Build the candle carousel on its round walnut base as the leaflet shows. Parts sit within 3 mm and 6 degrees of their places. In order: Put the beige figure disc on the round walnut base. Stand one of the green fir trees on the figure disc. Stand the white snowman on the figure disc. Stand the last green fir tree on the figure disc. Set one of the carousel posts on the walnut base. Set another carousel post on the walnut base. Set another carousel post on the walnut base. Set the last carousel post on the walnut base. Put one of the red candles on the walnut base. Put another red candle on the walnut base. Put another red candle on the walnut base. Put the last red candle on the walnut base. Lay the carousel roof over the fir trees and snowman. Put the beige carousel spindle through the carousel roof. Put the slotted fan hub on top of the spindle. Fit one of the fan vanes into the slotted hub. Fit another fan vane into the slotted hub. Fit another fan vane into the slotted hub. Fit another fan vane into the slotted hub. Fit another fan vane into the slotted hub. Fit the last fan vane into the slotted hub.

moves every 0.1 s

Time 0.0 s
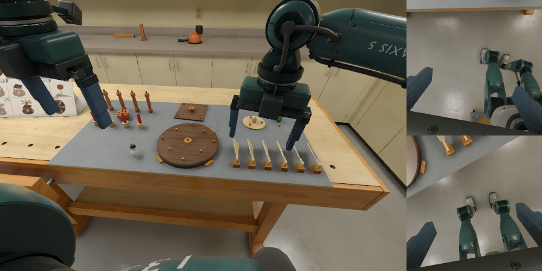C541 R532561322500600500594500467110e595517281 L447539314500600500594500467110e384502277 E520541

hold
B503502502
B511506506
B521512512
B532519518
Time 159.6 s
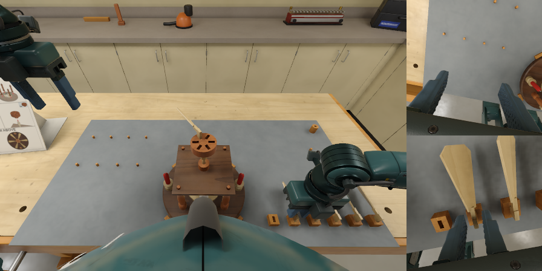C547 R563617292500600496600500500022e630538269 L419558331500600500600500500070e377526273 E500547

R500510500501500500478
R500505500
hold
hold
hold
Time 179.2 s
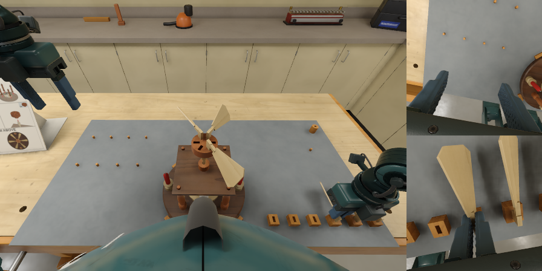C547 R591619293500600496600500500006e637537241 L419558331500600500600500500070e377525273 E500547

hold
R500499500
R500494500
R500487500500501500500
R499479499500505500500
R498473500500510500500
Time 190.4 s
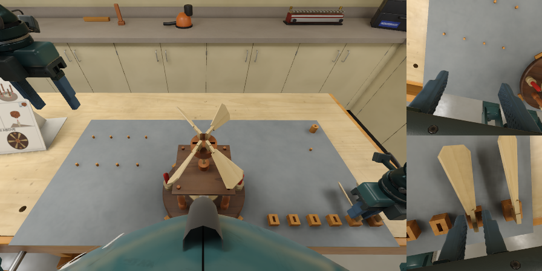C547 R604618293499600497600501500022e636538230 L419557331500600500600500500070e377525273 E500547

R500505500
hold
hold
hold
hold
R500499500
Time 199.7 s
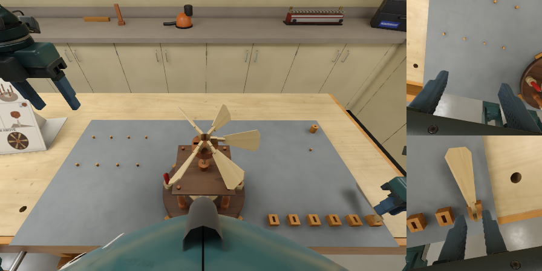C547 R618612293499600497600501500022e635542223 L419558331500600500600500500070e377525273 E500547

R500513500
R500517500501499499500
R500515499
R500510499500500500478
R500505500
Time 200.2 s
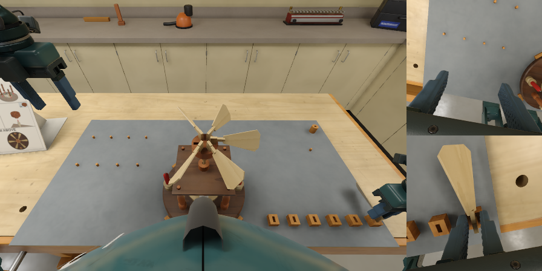C547 R618619293500600497600500500013e635541224 L419558331500600500600500500070e377525273 E500547

hold
hold
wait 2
R500499500
R500493500
R500486500500501500500
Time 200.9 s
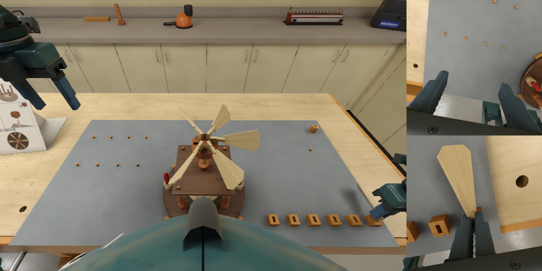C547 R618618293500600497600500500005e635541224 L419558331500600500600500500070e377525273 E500547

R499480500500505500500
R496477500500510500500
R488474502500519500500
R479472504500526500500
R471473505500530500500
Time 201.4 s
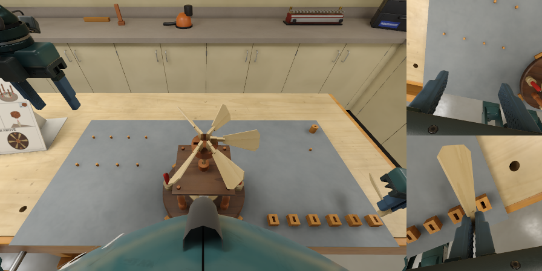C547 R613605294499600498597500474005e635541223 L419558331500600500600500500070e377525273 E500547

R465474506500532501500
R463475506500533501500
R463475506500534500500
R463474507500534500500
R464474507500533501500
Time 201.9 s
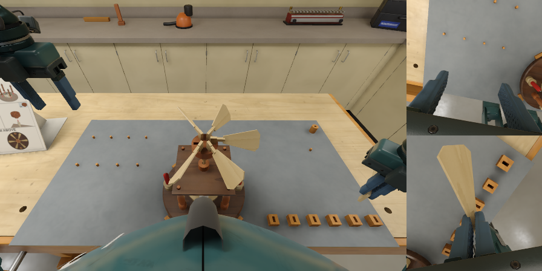C547 R594591296498600499565500424005e637537234 L419558331500600500600500500070e377525273 E500547

R463475507500534501500
R463475506500534500500
R463474506500534500500
R464475506500534501500e492480537
R464475506500534501500e489475537
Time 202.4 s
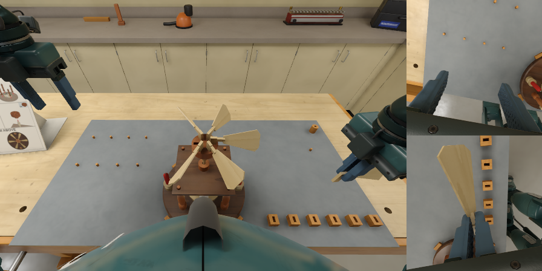C547 R575577300498600500509500400005e635529253 L419558331500600500600500500070e377525273 E500547

R464474507500534500500
R463474507500534500500
R463474507500534500500
R464475506500534501500
R463475506500534501500
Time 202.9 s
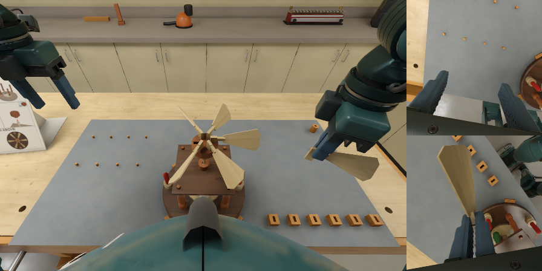C547 R555563303499600501449501414005e625514273 L419557331500600500600500500070e377525273 E500547

R463474506500534501500
R464474506500533500500e469467522
R464474506500533500500e467466518
R464475506500534500500e466468516
R464475506500534501500e466471512
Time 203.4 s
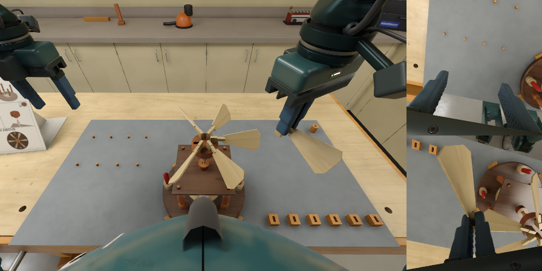C547 R536550306500600502409501459005e608497285 L419557331500600500600500500070e377525273 E500547

R463475507500534501500
R464476506500533501500
R465478506500533500500
R467483506500533500500
R469487505500533501500
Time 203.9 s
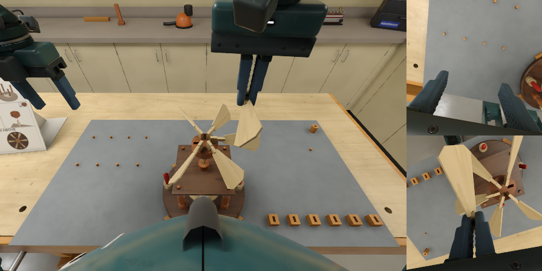C547 R517538309501600501402501520005e589484288 L419557331500600500600500500070e377525273 E500547

R471492505500533501500e470482497
R474497505500534501500
R476503504500534500500
R478509503500533500500
R480515503500533501500
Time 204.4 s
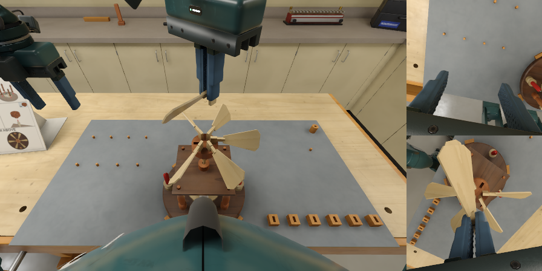C547 R503537311501600501432500573005e573477287 L419558331500600500600500500070e377525273 E500547

R483521503500533501500
R487529503500533501500
R490534502500532501500
R494535501500528501500
R497532501500522500500
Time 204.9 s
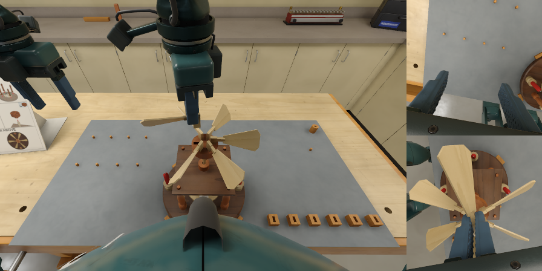C547 R496553312500600500483500599005e564476288 L419558331500600500600500500070e377525273 E500547

R499524500500515500500
R499515500500509500500
R500507500500504500500
hold
hold
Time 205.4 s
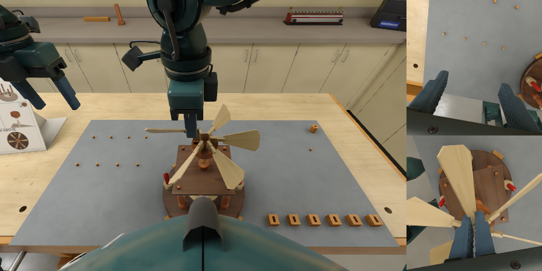C547 R496560313501600500499500600005e561476289 L419558331500600500600500500070e377525273 E500547

R500501499500500501500
R500503499
R501503500500500501500
R501503500500501502500
hold
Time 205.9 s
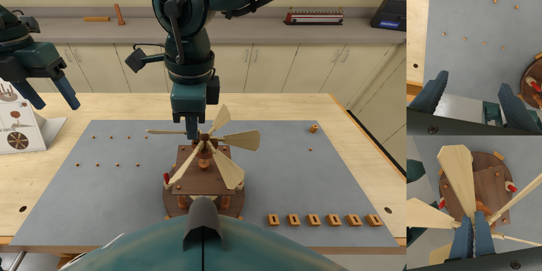C547 R496562312498600500500500600005e562476289 L419558331500600500600500500070e377525273 E500547

hold
hold
R499502500500499499500
R499505500
R500508500500500499500
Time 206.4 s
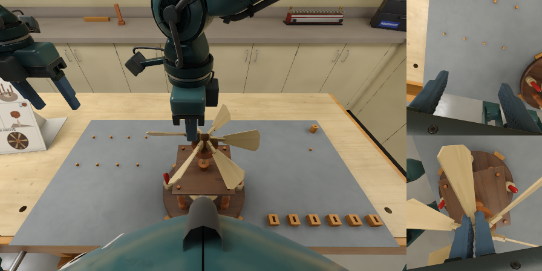C547 R496563312499600500499500600005e561477289 L419558331500600500600500500070e377525273 E500547

R500509500500500499500
R499509501500500498500
R499507501
hold
R500501500
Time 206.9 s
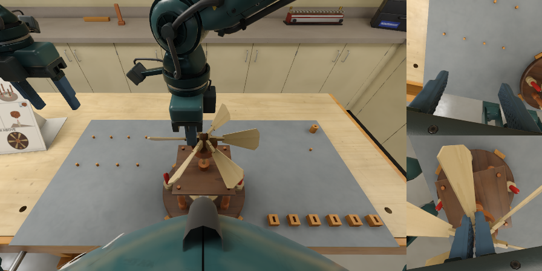C547 R496566313501600500500500600005e559478290 L419558331500600500600500500070e377525273 E500547

hold
hold
R500500500500500500510
R500500500500500500508
hold
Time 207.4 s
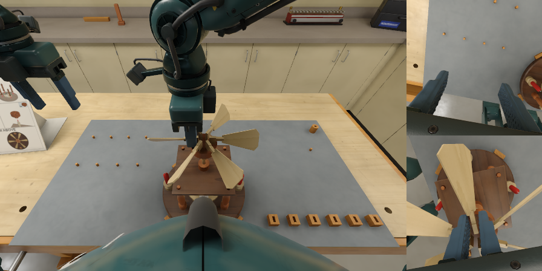C547 R496566313501600500500500600013e559478290 L419558331500600500600500500070e377525273 E500547

hold
R500499500
R500494500
R500486500500500500540
R504474500500500500540
R510466500500500501540
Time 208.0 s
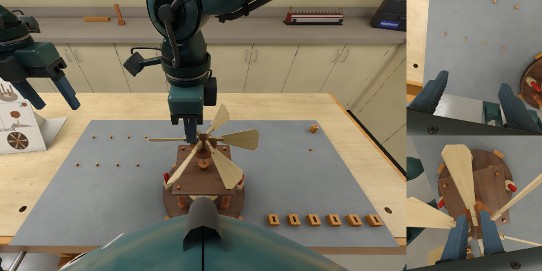C547 R496561313501600500500500600023e561476288 L419558331500600500600500500070e377525273 E500547

R524465500500500503540
R538469499500500504540
R547471499500500504540
R549472500500500505540
R548472500500500505500e551506474
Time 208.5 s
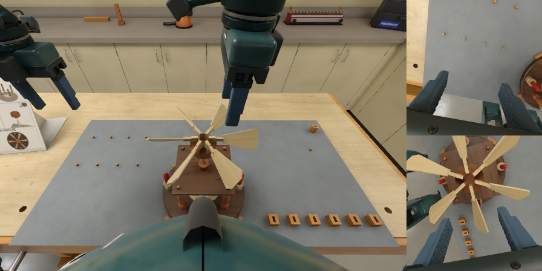C547 R515543312493600501500499600068e585474279 L419558331500600500600500500070e377525273 E500547

R548473500500500504500e546509474
R547473499499500504500e544514476
R546474499499500504500e544522484
R539480500500500503500e535522488
R530489501500500503500
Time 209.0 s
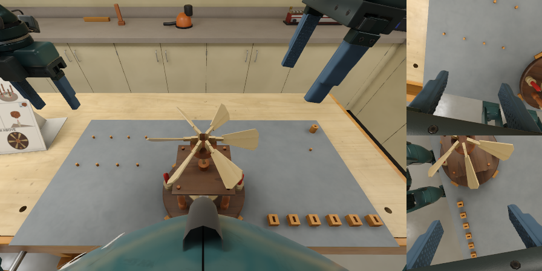C547 R539530312485599500500500600090e608483268 L419557331500600500600500500070e376525273 E500547

R517499500
R508507500e509509501
R502507500e504506503
hold
hold
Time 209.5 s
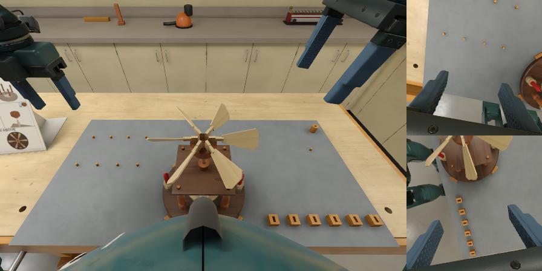C547 R544531312483599500499500600090e613487267 L419557331500600500600500500070e377525273 E500547

R500500500
hold
hold
hold
hold
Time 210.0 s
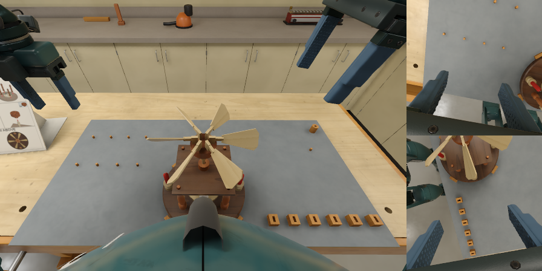C547 R544531312483599500499500600090e613487267 L419557331500600500600500500070e377525273 E500547

hold
hold
hold
hold
hold
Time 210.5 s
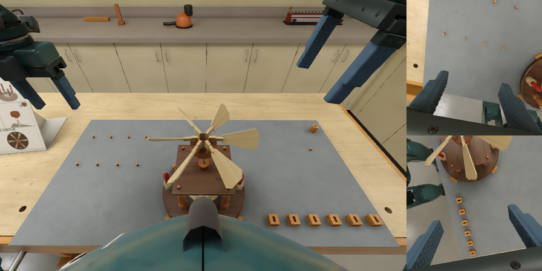C547 R544531312483599500499500600090e613487267 L419557331500600500600500500070e377525273 E500547

done
